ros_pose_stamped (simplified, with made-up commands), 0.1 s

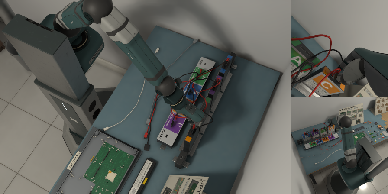R -25 -628 179, -13 -11 -99, 0 -99 11, 0, tips 15 38 124, 16 56 125, 7 45 62. Base. Camera -507 -782 1431, 35 28 -89, 49 -87 -7
pose: {position: {x: -0.0251, y: -0.6283, z: 0.1789}, orientation: {x: 0.997, y: -0.004, z: -0.064, w: 0.054}}
gripper: {position: 0.0000}
thumb: {thumb_x: 0.0145, thumb_y: 0.0379, thumb_z: 0.1237}
index: {index_x: 0.0161, index_y: 0.0555, index_z: 0.1254}
middle: {middle_x: 0.0067, middle_y: 0.0454, middle_z: 0.0623}
base: {forward: 0.0000, left: 0.0000, turn_left: 0.000}

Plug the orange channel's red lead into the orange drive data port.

pose: {position: {x: -0.0251, y: -0.6283, z: 0.1767}, orientation: {x: 0.997, y: -0.004, z: -0.063, w: 0.054}}
thumb: {thumb_x: 0.0167, thumb_y: 0.0504, thumb_z: 0.1193}
index: {index_x: 0.0182, index_y: 0.0434, index_z: 0.1210}
middle: {middle_x: 0.0067, middle_y: 0.0454, middle_z: 0.0622}
